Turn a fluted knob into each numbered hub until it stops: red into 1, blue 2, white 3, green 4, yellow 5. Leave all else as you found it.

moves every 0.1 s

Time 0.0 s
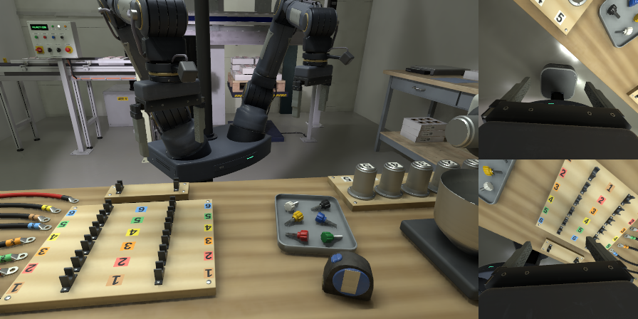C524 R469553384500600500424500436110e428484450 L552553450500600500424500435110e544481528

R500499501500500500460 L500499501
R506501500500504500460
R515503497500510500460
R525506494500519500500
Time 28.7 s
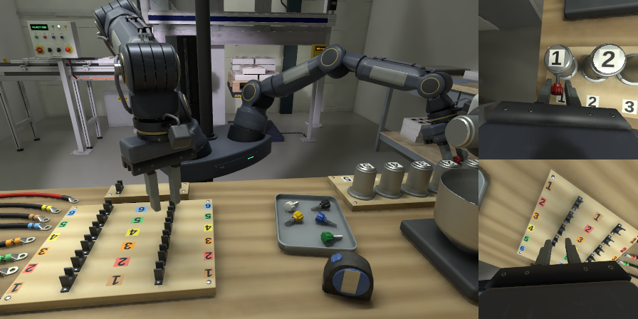C524 R469571360500600500424500435027e434497429 L649583423528587460404526490026e582521506

L504488501
L510499501
R500499501 L510512502
L511518502
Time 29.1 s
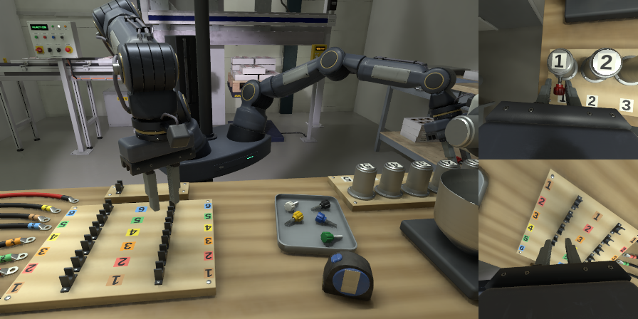C524 R468571360500600500424500435027e434497429 L650580423527588460404525491027e583524505

L511521503
R500499501 L507517502
L498510502
L492500501
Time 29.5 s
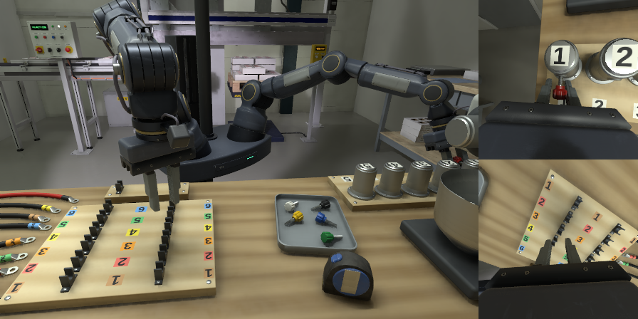C524 R468571360500600500424500435027e434497429 L652587423528588460404526490025e584526505

R500499502 L491488500
L491480500
L491476500
R499499501 L495480500
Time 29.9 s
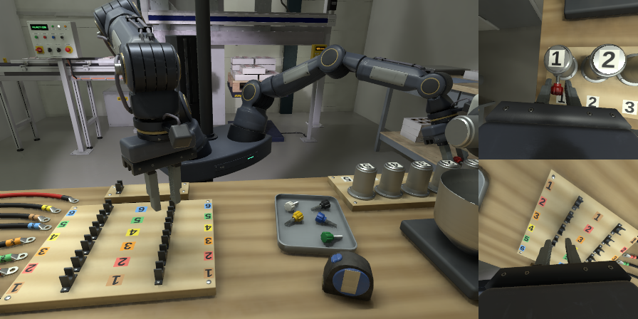C524 R469571360500600500424500435027e434496429 L649581423528587460404526490026e582521506

L504488501
L510499502
L510512502
L511519503
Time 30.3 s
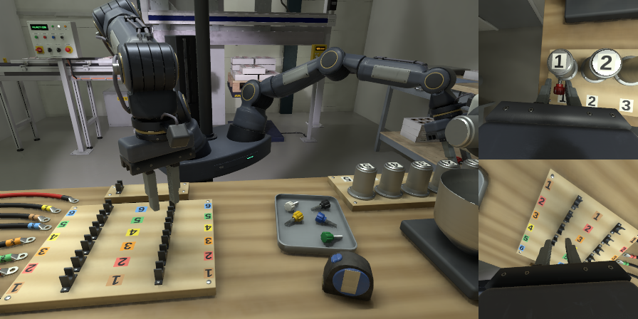C524 R468571360500600500424500435027e434497429 L650580423527588460404525491027e583524505

R500499501 L511521503
L507518503
L499514503
L493504502
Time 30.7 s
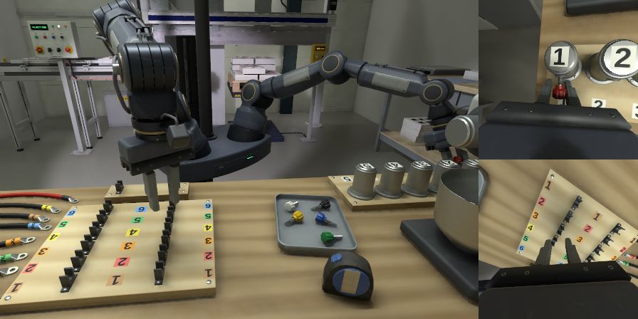C524 R468571360500600500424500435027e434497429 L651588423528588460404526490025e584526505

L491487500
R499499502 L491477500
R499499501 L490475500
L495478500
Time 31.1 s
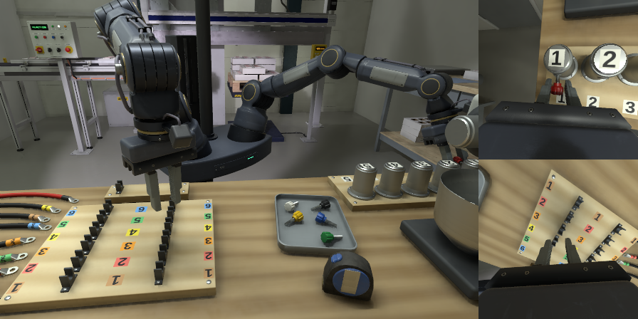C524 R469571360500600500424500435027e434497429 L649582423528588461404526490026e582521506

L504486500
L510499502
L510513503
R501499501 L511520504
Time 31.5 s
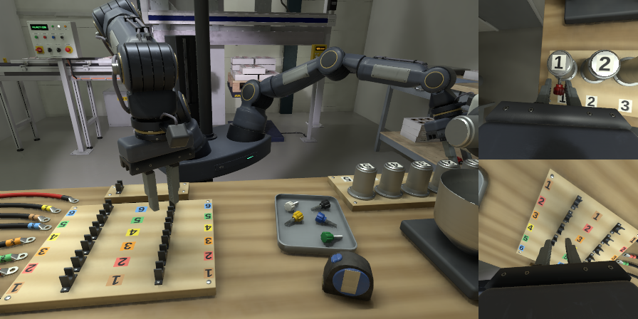C524 R468571360500600500424500435027e434497429 L650580422527588460404525490027e583524505

L512525504
L508522504
L499515503
L492502503
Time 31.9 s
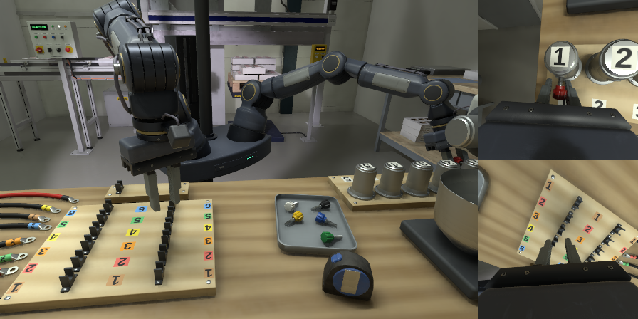C524 R469571360500600500424500435027e434497429 L652588423528588460404526490025e584526505

L491488501
L491479500
R499499501 L490475499
L492479499
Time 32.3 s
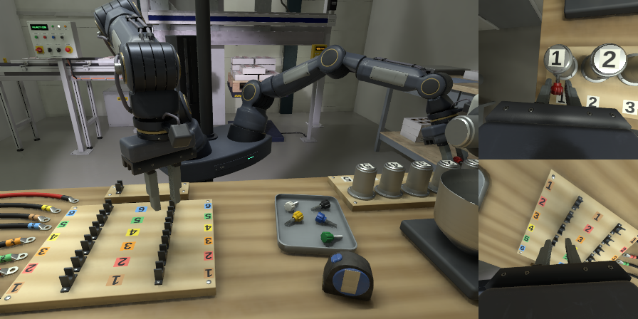C524 R469571360500600500424500435027e434496429 L649582423528587460404526490026e582521506

L494489500
R499500501
hold
L496498500
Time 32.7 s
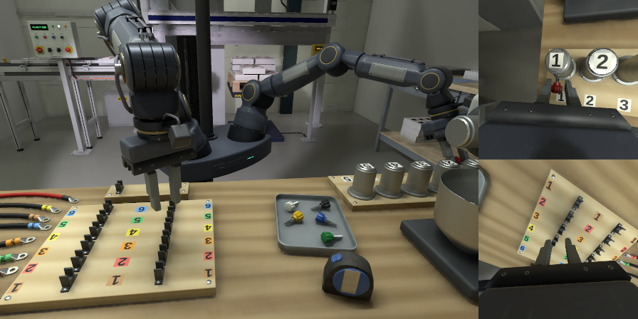C524 R469571360500600500424500435027e434496429 L649579423528587460404527490026e581520506

L498499502
R499499501 L502501505
L503501507500500501474
hold
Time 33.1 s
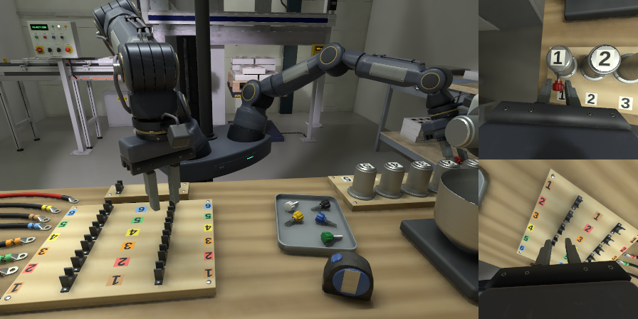C524 R468571360500600500424500435027e434496430 L649580424528588460404526490025e582520507

L501500502
hold
hold
hold
R499499501
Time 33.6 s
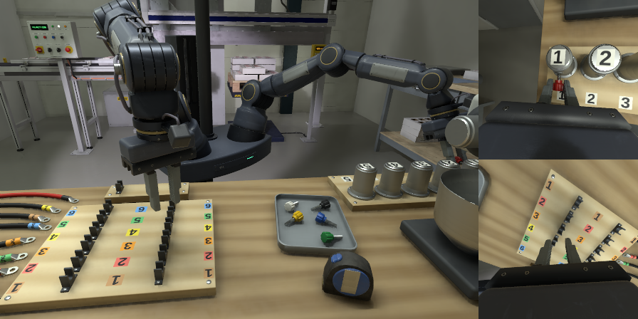C524 R468571360500600500424500435027e434497429 L649580424527588460404525490020e582521507

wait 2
R500499501
hold
L501499502500500495500e500496502
L502499502501500488500e493487503
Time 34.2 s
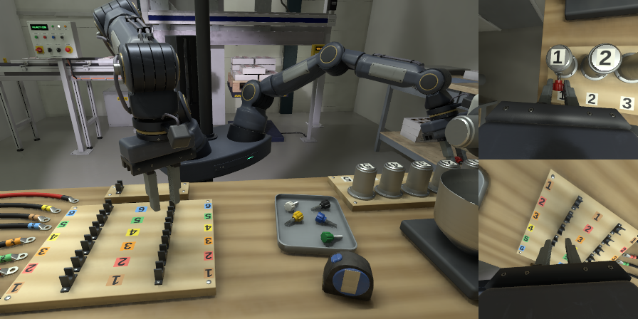C524 R468571360500600500424500435027e434497429 L649580424531586461405529490020e582520508

L502498502502500483500
L502498502502500482500
L502498502502500482500
L502498502502500482500
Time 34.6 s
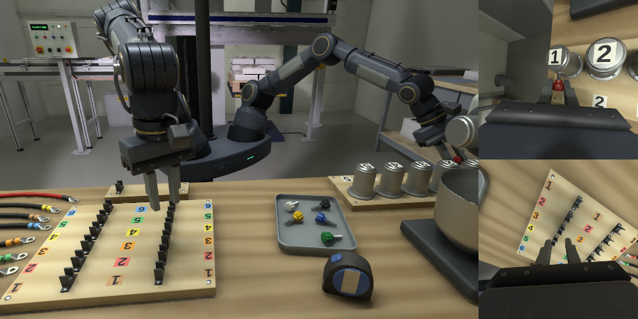C524 R468571360500600500424500435027e434497429 L650580424552577463416553491021e575512507

L501498502502500486510
L500498502501500493500
hold
hold
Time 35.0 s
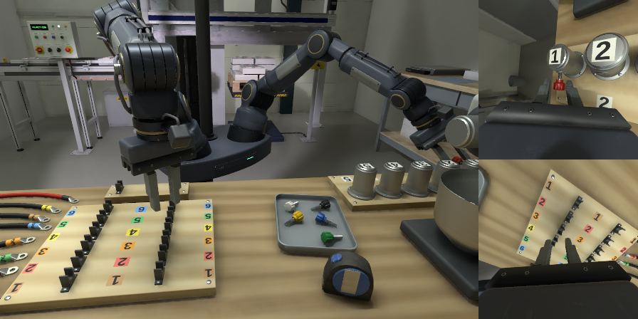C524 R469571360500600500424500435027e434497429 L650579425559572464421561491031e570509504

hold
hold
R500499501
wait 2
L495494508
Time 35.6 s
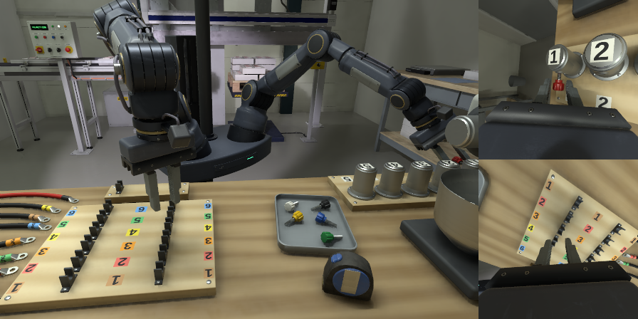C524 R468571360500600500424500435027e434497429 L650579424559572464421561492031e570509504

L488488515
L476481519500497502500
L464479519500494504500
L452480511500492506500
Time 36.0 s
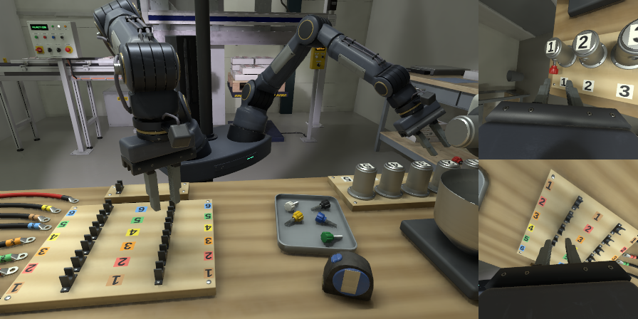C524 R469571360500600500424500435027e434497429 L638572432558574467419558487031e563498510

L444483502500490507500
L442488493500488509500
L441491487499487510500
L442494483498486510500
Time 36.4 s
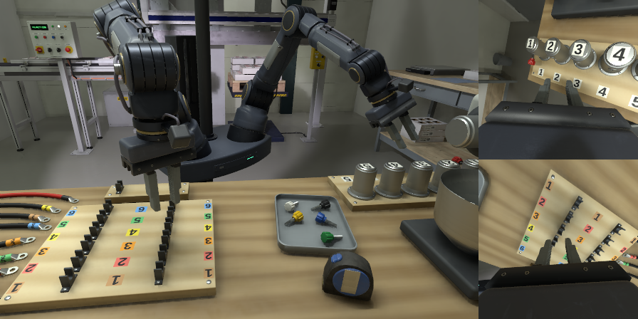C524 R469571360500600500424500435027e434497429 L612567428553581475416546471031e550492509

L441496479497485510500
L442498476496485511500
L445499475495485510500
L444501473494484510500
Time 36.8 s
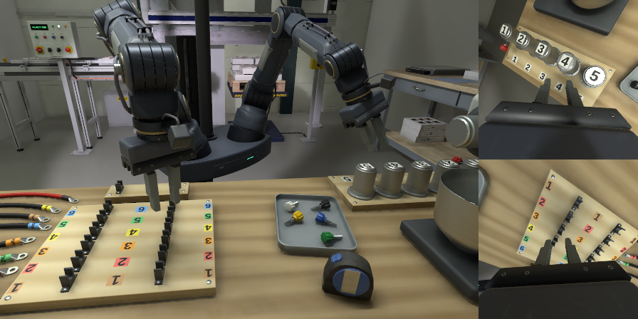C524 R469571360500600500424500435027e434497429 L587566417546587482420531449031e540493502

L445503471493484510500
L447505470492485509500
L449507469492486507500
L449509467493487506500
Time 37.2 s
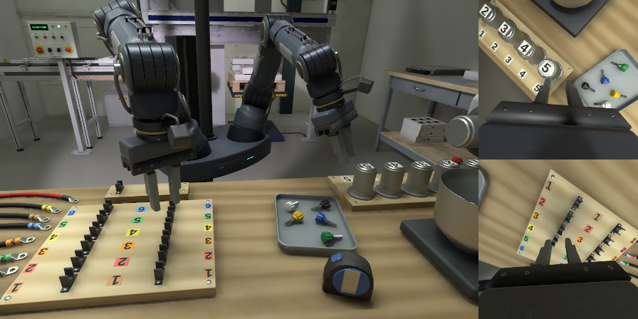C524 R468571360500600500424500435027e434497429 L564569403539590481431515429031e530499492

L451511466493488506500
L456516466492489505500
L461520467493490504500
L473522472495493503500
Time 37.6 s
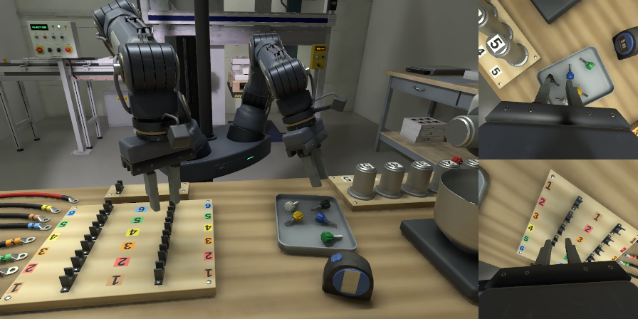C524 R468571360500600500424500435027e434497429 L545577388536591479443503418031e521512480

L484523478496495502500
L495521486
L501515493
L502508498499500500500
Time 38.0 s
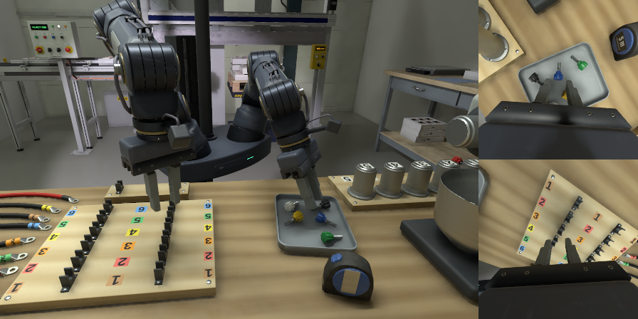C524 R469571360500600500424500435027e434497429 L543584382536591478446501416031e519523474

hold
hold
hold
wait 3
L501499502
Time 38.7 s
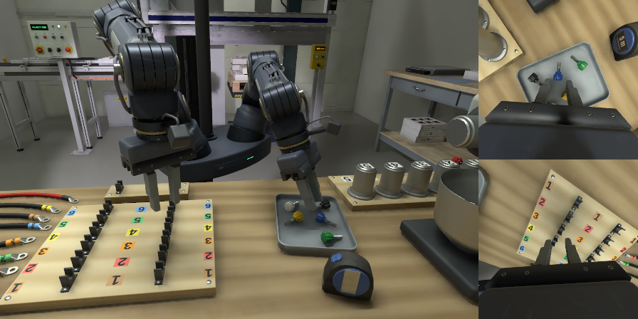C524 R468571360500600500424500435027e434497429 L543585382536591477446500416031e519524474

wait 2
L500499502
hold
L501502501
L504508499
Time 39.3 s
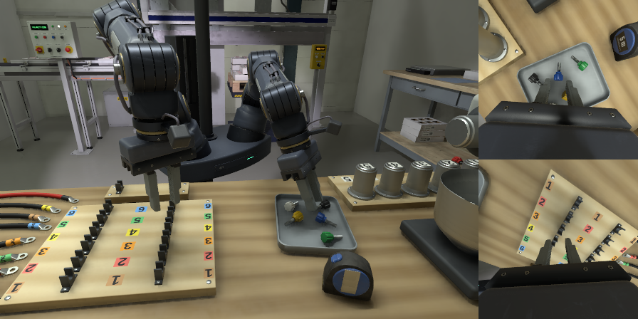C524 R468571360500600500424500435027e434497429 L543585382536591477446500416031e519523474

L506513498
L507515498
L506513498
L504509499
